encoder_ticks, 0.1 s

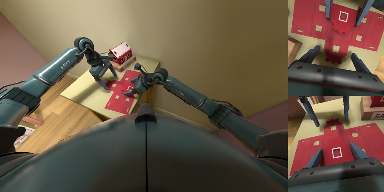R joints 41 19 -58 98 -121 54 -19, 457 91 17, 20 76 -62, 97 -26 0, 86. L joints 54 41 -50 89 -101 96 -67, 488 201 36, -8 -29 -95, -96 27 0, 101. Torso joints 335. Base. Camera 100 1 451, 57 1 -82, 2 -100 0
2511,2261,1391,3158,677,2664,1834,86,2662,2512,1481,3063,901,3142,1286,101,335,0,0,2048

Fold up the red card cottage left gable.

2509,2258,1384,3149,671,2669,1834,84,2679,2499,1434,3083,827,3157,1323,100,334,0,0,2048
